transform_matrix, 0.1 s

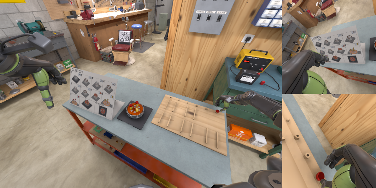R 464 -684 70, 0 -2 -100, 98 -18 0, 33, tips 15 23 124, 24 70 125, 6 71 125, -10 40 66, -22 39 59. L 424 192 427, 0 0 -100, -100 0 0, 96, tips 15 12 123, 21 -106 124, 4 -106 125, -13 -107 122, -28 -104 102. Base. Camera 104 -21 657, 72 -16 -67, -22 -97 0
right matrix: 0.178 0.984 -0.005 0.464 0.984 -0.178 -0.021 -0.684 -0.021 -0.001 -1.000 0.070; gripper: 0.033; thumb: 0.015 0.023 0.124; index: 0.024 0.070 0.125; middle: 0.006 0.071 0.125; ring: -0.010 0.040 0.066; little: -0.022 0.039 0.059
left matrix: 0.000 -1.000 -0.004 0.424 -1.000 0.000 -0.004 0.192 0.004 0.004 -1.000 0.427; gripper: 0.096; thumb: 0.015 0.012 0.123; index: 0.021 -0.106 0.124; middle: 0.004 -0.106 0.125; ring: -0.013 -0.107 0.122; little: -0.028 -0.104 0.102
base: 0.000 0.000 0.000

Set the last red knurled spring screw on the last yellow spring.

right matrix: 0.179 0.984 -0.006 0.462 0.984 -0.179 -0.020 -0.684 -0.021 -0.003 -1.000 0.069; thumb: 0.014 0.023 0.124; index: 0.024 0.070 0.126
left matrix: 0.000 -1.000 -0.004 0.424 -1.000 0.000 -0.005 0.192 0.005 0.004 -1.000 0.427
